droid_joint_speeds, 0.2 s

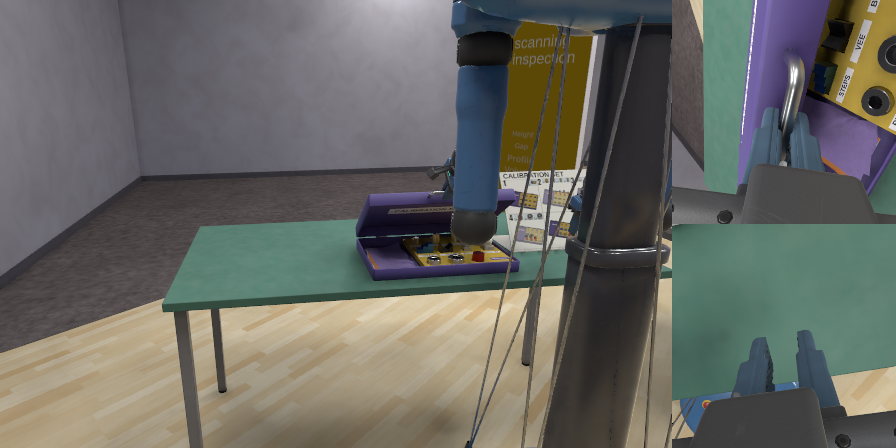R joints 16 -13 118 5 -86 -15, 415 -289 129, 34 0 -94, 0 -100 0, 22. L joints -20 -16 136 -14 -77 -72, 450 141 260, 70 0 -72, -72 0 -70, 10. Torso joints 790. Base. Camera -932 660 594, 95 -12 -29, -13 -99 -1

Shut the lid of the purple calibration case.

[0.00, 0.00, 0.00, 0.00, 0.00, 0.00, 0.76, -0.17, -0.41, -0.10, -0.21, 0.55, 0.34, 0.92, 0.000, 0.000, 0.000, 0.00]
